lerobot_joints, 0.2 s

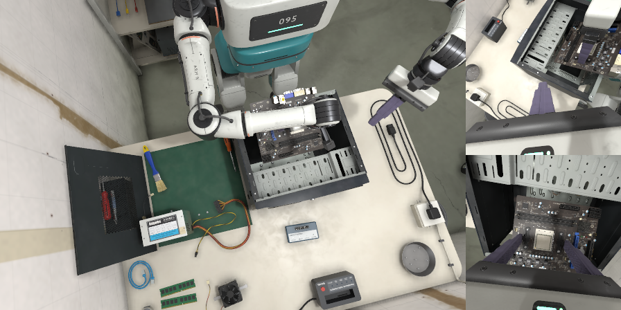R joints 84 10 -82 92 -82 99 83, 359 20 924, -24 0 -97, 1 -100 -1, 112. L joints 79 71 -64 121 -83 80 -4, 430 231 1001, 24 -34 -91, -82 -58 0, 0. Torso joints 343. Base. Camera 609 -260 1802, -22 5 -97, 25 97 -1
{"right_j1.pos": 84.1, "right_j2.pos": 9.5, "right_j3.pos": -81.9, "right_j4.pos": 92.1, "right_j5.pos": -81.8, "right_j6.pos": 98.8, "right_j7.pos": 83.4, "right_grip.pos": 87, "left_j1.pos": 79.1, "left_j2.pos": 71.2, "left_j3.pos": -63.8, "left_j4.pos": 121.5, "left_j5.pos": -82.7, "left_j6.pos": 80.5, "left_j7.pos": -4.3, "left_grip.pos": 0, "t1.pos": 343.4, "forward.pos": 0.0, "left.pos": 0.0, "turn_left.pos": 0.0}

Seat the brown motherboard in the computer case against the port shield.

{"right_j1.pos": 82.2, "right_j2.pos": 8.1, "right_j3.pos": -82.5, "right_j4.pos": 86.0, "right_j5.pos": -80.2, "right_j6.pos": 99.7, "right_j7.pos": 79.1, "right_grip.pos": 80, "left_j1.pos": 79.0, "left_j2.pos": 71.1, "left_j3.pos": -63.8, "left_j4.pos": 121.4, "left_j5.pos": -82.8, "left_j6.pos": 80.5, "left_j7.pos": -4.3, "left_grip.pos": 0, "t1.pos": 343.5, "forward.pos": 0.0, "left.pos": -0.1, "turn_left.pos": 0.0}
